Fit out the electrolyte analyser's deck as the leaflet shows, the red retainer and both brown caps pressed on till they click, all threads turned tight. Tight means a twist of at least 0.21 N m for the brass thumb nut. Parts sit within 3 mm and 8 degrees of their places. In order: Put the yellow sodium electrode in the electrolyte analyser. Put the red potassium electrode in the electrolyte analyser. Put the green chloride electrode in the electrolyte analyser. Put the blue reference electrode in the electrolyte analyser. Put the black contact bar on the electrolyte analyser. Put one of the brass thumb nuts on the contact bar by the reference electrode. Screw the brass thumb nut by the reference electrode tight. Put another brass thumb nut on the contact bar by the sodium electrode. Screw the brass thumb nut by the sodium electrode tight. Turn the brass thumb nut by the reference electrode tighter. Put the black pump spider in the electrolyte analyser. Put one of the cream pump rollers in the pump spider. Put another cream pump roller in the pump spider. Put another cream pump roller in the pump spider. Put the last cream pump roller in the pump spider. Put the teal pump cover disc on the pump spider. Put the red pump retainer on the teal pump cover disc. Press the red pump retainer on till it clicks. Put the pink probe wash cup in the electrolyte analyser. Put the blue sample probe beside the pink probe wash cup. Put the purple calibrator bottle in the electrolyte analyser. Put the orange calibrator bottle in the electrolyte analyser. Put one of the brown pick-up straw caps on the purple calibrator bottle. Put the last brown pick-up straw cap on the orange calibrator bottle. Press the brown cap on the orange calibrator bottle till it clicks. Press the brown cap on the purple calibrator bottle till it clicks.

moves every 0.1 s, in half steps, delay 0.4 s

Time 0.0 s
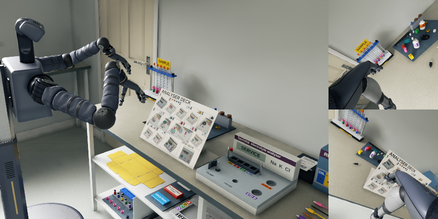C523 R462661664500600500585500553096t515488623i521606624m504606625r487607622l472604602e443647577 L437654764500600500416500446096t515512623i521394624m504394625r487393622l472396602e350642782

hold
R500496500 L500496500
R500488500e500488500 L500488500e500488500
R500474500e500474500 L500476500e500474500
R498464499e500464500 L498464499e500464500
R498454499e501460503 L498454499e502458501
R500450500e502458505 L498450499e503456499
R500452500e501456503 L500452500e503456499
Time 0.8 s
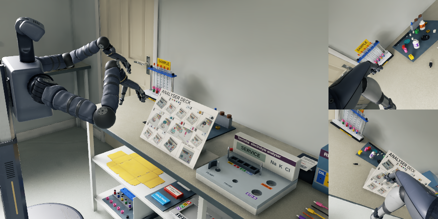C523 R462659664500600500585500553096t515488623i521606624m504606625r487607622l472604602e443646577 L437653764500600500416500446096t515512623i521394624m504394625r487393622l472396602e350641782

R500458500e500458500 L500456500e500458500
R500460500e500458500 L500458500e500458500
R500462500e500460500 L500460500e500460500
R498464499e500462500 L500464500e500462500
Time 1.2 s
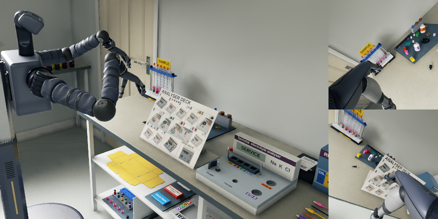C523 R462649664500600500585500553096t515488623i521606624m504606625r487607622l472604602e443638577 L437643764500600500416500446096t515512623i521394624m504394625r487393622l472396602e350632782

R500464500e500464500 L500464500e500464500
R500464500e500464500 L500464500e500464500
R500464500e500464500 L500464500e500464500
R498468499e498466499 L500468500e500468500
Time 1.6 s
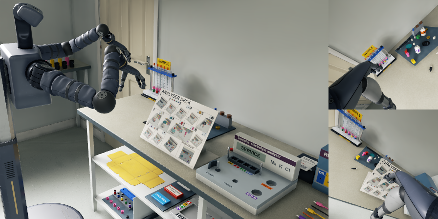C523 R462642664500600500585500553096t515488623i521606624m504606625r487607622l472604602e443629578 L437635764500600500416500446096t515512623i521394624m504394625r487393622l472396602e350623782

R500462500e500462500 L500464500e500464500
R500462500e500462500 L498464499e500464500
R500464500e500464500 L497464501e500464500
R498464499e500464500 L500464500e500464500
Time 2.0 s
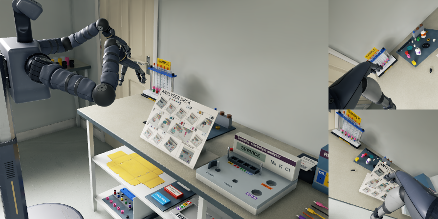C523 R462634664500600500585500553096t515488623i521606624m504606625r487607622l472604602e443621577 L437627764500600500416500446096t515512623i521394624m504394625r487393622l472396602e350615782

R500466500e500466500 L500466500e500464500
R500466500e500466500 L500466500e500466500
R500466500e500466500 L500466500e500466500
R497474501e499470497 L500474500e498470499
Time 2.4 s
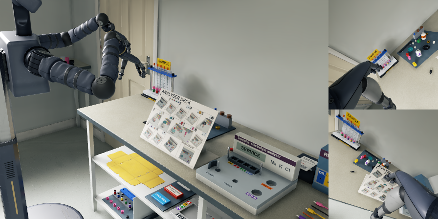C523 R462626664500600500585500553096t515488623i521606624m504606625r487607622l472604602e443613577 L437619764500600500416500446096t515512623i521394624m504394625r487393622l472396602e350608782

R500486500e497478497 L500486500e497480501
R500496500
hold
hold
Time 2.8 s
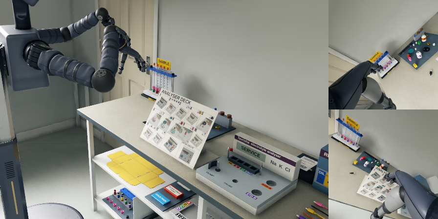C523 R462618664500600500585500553096t515488623i521606624m504606625r487607622l472604602e443606577 L437612764500600500416500446096t515512623i521394624m504394625r487393622l472396602e350600782

hold
hold
L498498499
Li501500500r500511501l500502501
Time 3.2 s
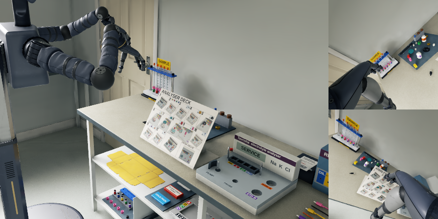C523 R462618664500600500585500553096t515488623i521606624m504606625r487607622l472604602e443603577 L437611764500600500416500446096t515512623i521394624m504394625r487393622l472396602e350598782

Li502500500m501500500r500542494l502524507
Li502500500m502500500r502563467l506554496
Lr503551448l507561468
Lr502523457l505539455
Ll501510465
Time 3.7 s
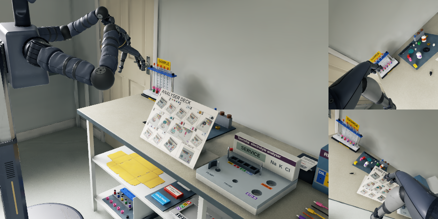C523 R462618664500600500585500553096t515488623i521606624m504606625r487607622l472604602e443603577 L437611764500600500416500446096t515512623i521394624m504394625r488393622l472396602e350598782

Ll500499484
Lr500500498
Lr500499496l501500497 B500500498
Lr500500498 B500500491
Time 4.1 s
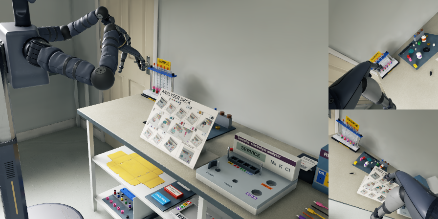C523 R462618664500600500585500553096t515488623i521606624m504606625r487607622l472604602e443603577 L437611764500600500416500446096t515512623i523394624m506394625r490460575l479462577e350598782

Lr500500498 B500500481
Lr500500498 B500500471
R502500494 L502498494 B500500462
B500500454
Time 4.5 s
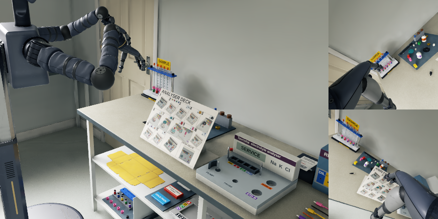C523 R462618664500600500585500553096t515488623i521606624m504606625r487607622l472604602e443603577 L437611764500600500415500447096t515512623i523394624m506394625r490460569l479461561e350598782

B500500447
L500500498 B500500440
B500500434
R498500498 L500500498 B500500428
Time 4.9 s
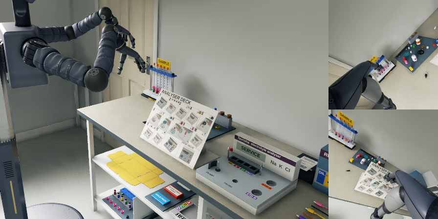C523 R463618653500600500588500547096t515488623i521606624m504606625r487607622l472604602e436603568 L445611755500600500412500453096t515512623i523394624m506394625r490460566l479461560e360598780

B500500424
B500500420
R498498498 B500500418
B500500417
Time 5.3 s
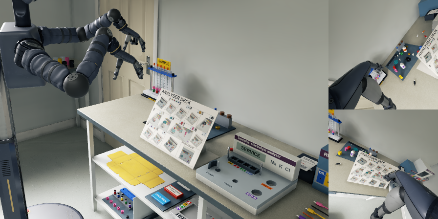C523 R461618629500600500595500531096t515488623i521606624m504606625r487607622l472604602e420603550 L461611732500600500405500469096t515512623i523394624m506394625r490460566l479461560e382598772

L498498500 B500500417
B500500418
B500500419
B500500423
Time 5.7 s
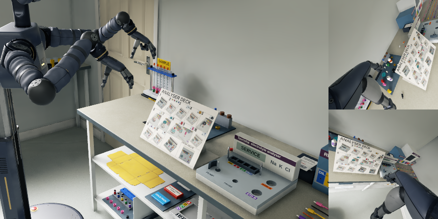C523 R451618598500600500600500508096t515488623i521606624m504606625r487607622l472604602e393603531 L476611698500600500400500492096t515512623i523394624m506394625r490460566l479461560e408598755

B500500427
B500500432
B500500438
B500500445
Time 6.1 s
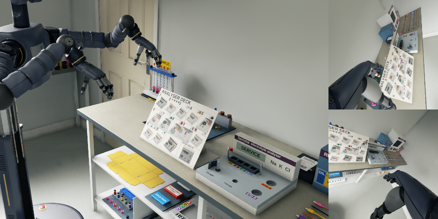C523 R434618569500600500599500483096t515488623i521606624m504606625r487607622l472604602e361603518 L482611661500600500401500516096t515512623i523394624m506394625r490460566l479461560e430598732

R501500502 B500500453
L501500504 B500500461
R502500503 B500500470
B500500479
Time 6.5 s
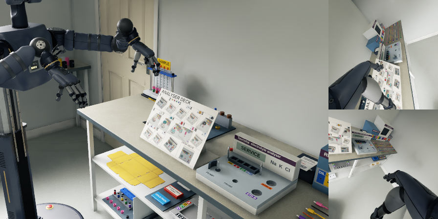C523 R415618549500600500593500463096t515488623i521606624m504606625r487607622l472604602e333603513 L481611628500600500407500536096t515512623i523394624m506394625r490460566l479461560e444598709

B500500489
R503498503 L501500504 B501500496
B506500500
B514500500
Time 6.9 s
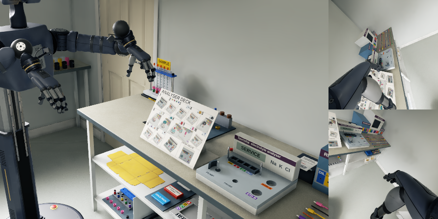C523 R402618539500600500588500453096t515488623i521606624m504606625r487607622l472604602e316603514 L476611610500600500412500547096t515512623i523394624m506394625r490460566l479461560e450598695

B522500500
L509504495 B530500500
B537500500
B544500499
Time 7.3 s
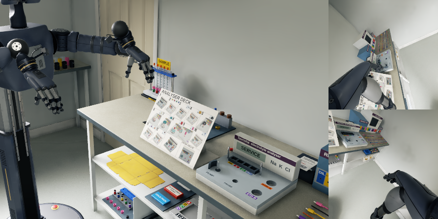C523 R400617537500600500587500451096t515488623i521606624m504606625r487607622l472604602e315603513 L476611607500600500413500549096t515512623i523394624m506394625r490460566l479461560e451598692

B549500499
B555500499
B559500499
B563500499
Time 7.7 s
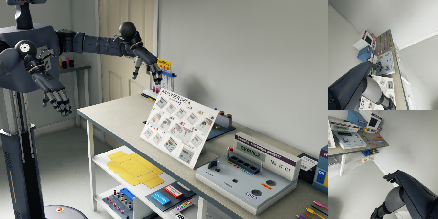C523 R408617532500600500587500451096t515488623i521606624m504606625r487607622l472604602e325603507 L485610602500600500413500549096t515512623i523394624m506394625r490460566l479461560e462598686

B566500499
B568500499
B569500498
B569500498
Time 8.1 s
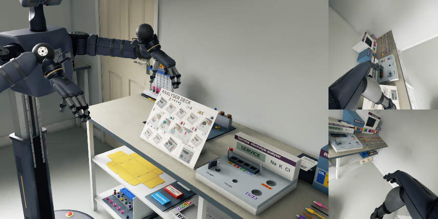C523 R430617520500600500587500450096t515488623i521606624m504606625r487607622l472604602e344603496 L506610590500600500413500549096t515512623i523394624m506394625r490460566l479461560e482598674

B569500498
B567500499
B564500499
R499500501 B560500499
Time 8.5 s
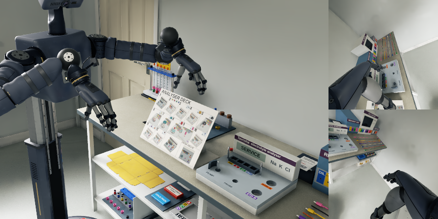C523 R455617505500600500587500450096t515488623i521606624m504606625r487607622l472604602e369603482 L532611575500600500413500550096t515512623i523394624m506394625r490460566l479461560e507598660

B556500499
B551500499
B546500499
B539500499
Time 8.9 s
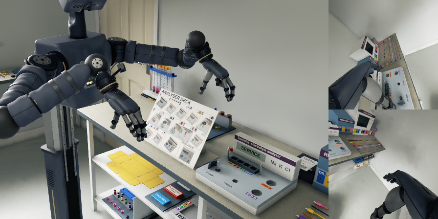C523 R477618492500600500586500450096t515488623i521606624m504606625r487607622l472604602e393603468 L554611561500600500413500550096t515512623i523394624m506394625r490460566l479461560e532598645

B532500499
B524500499
B517500500
B509500500
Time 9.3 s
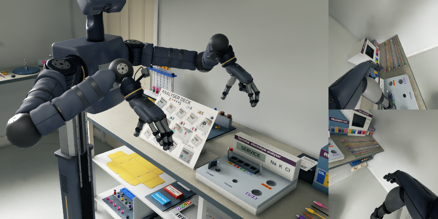C523 R498618479500600500586500450096t515488623i521606624m504606625r487607622l472604602e412603457 L576611548500600500414500550096t515512623i523394624m506394625r490460566l479461560e551598633

B503500505
B500500517
B500500534
R504498504 L502500506 B500500550
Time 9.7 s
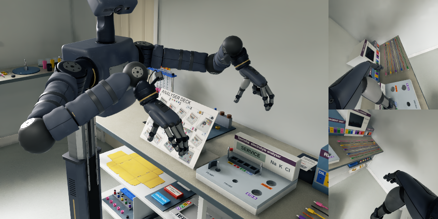C523 R508618473500600500586500449096t515488623i521606624m504606625r487607622l472604602e421603451 L585611542500600500414500550096t515512623i523394624m506394625r490460566l479461560e561598627

B500500562
R506500505 L505502506 B500500568
L501500504 B500500568
B500500563
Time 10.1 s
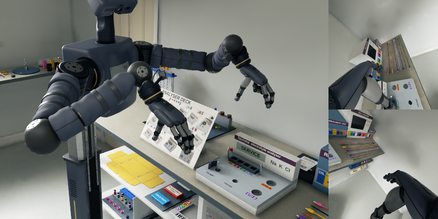C523 R511618475500600500588500452096t515488623i521606624m504606625r487607622l472604602e428603450 L586610546500600500412500548096t515512623i523394624m506394625r490460566l479461560e560598633

B500500554
B500500540
B500500523
L500500496
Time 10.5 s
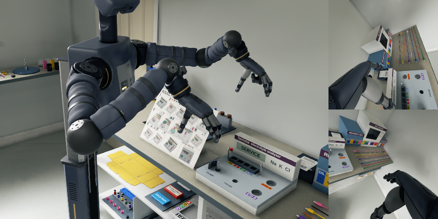C523 R534618494500600500596500471096t515488623i521606624m504606625r487607622l472604602e456603451 L593611579500600500404500529096t515512623i523394624m506394625r490460566l479461560e549598656

R498500494 L499500492
hold
hold
hold
